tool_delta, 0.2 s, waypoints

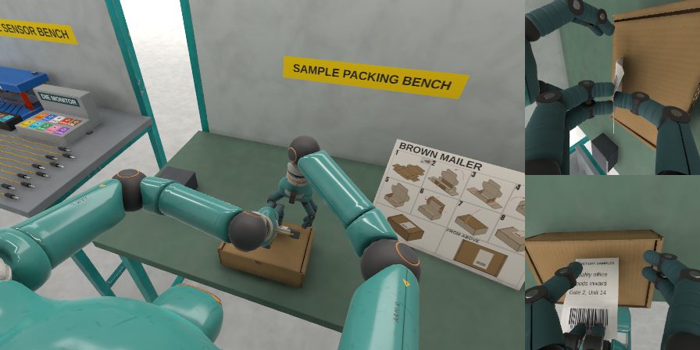R 70 622 540, -9 100 2, 95 9 -31, 76, tips 0 -47 146, 12 46 147, -12 46 147. L 25 594 492, 25 71 66, -25 71 -66, 0, tips 0 8 129, 12 -5 130, -12 -5 129. Base. Camera 752, -1 65 76, 100 1 0

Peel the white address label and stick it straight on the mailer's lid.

R500498500500500500501t500500500i500500500m500500500 L500505500500503503500t500496498i500506496m500506495 B500500500
